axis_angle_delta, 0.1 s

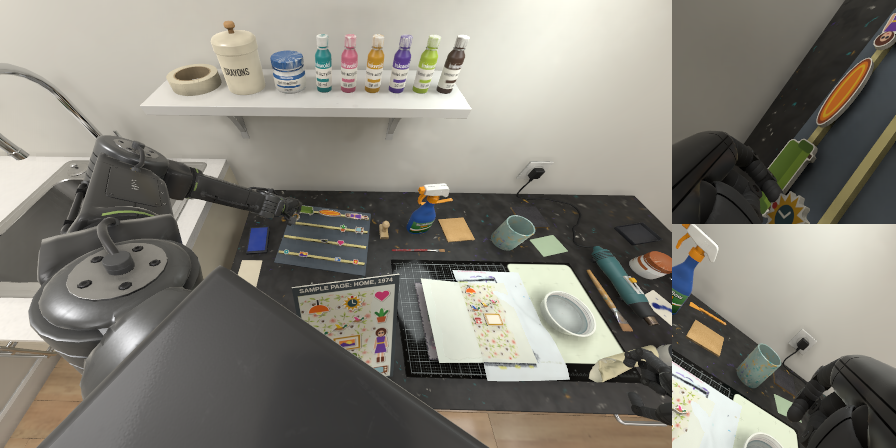R 378 -378 234, 28 9 -96, 91 28 30, 22, tips 14 15 90, 14 63 92, 6 37 62, -8 34 55, -18 33 50. L 458 424 42, 0 0 -100, -99 -14 0, 16, tips 14 -19 91, 14 -58 92, 5 -37 53, -8 -34 48, -18 -34 43. Base. Head 31 54. Camera 114 38 697, 50 30 -81, 52 -85 0

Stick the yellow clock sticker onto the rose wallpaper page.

right position: 0.0 0.0 0.0; gripper: 2.3; thumb: 0.0 0.0 0.0; index: 0.0 0.0 0.0; middle: 0.0 0.0 0.0; ring: 0.0 0.0 0.0; little: 0.0 0.0 0.0
left position: 0.3 -3.2 3.3; rotation: 0.00 0.01 1.00 8.2; gripper: 0.1; thumb: 0.0 -0.5 -0.2; index: 0.1 0.8 -0.3; middle: 0.0 0.0 0.0; ring: -0.1 0.0 0.0; little: 0.0 -0.1 0.0
base: 0.0 0.0 0.0
head: -0.1 -0.1
